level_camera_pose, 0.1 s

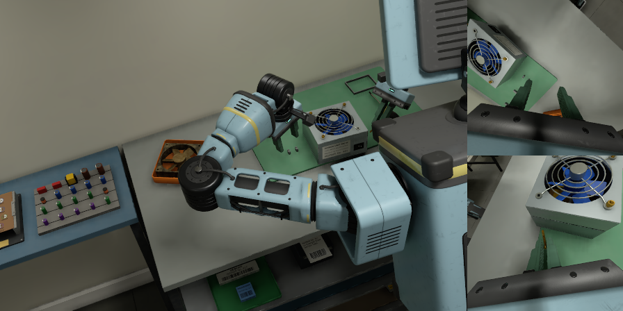R 298 1167 1224, -50 76 -42, -65 -2 76, 8. L 14 1043 1057, 9 98 16, -72 17 -67, 52. Base. Camera 1235, -9 71 69, 99 13 0
R575792556450576458435498576008 L504761514509598516428517433052 B500500500

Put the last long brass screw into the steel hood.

R574783556449577461429489570006
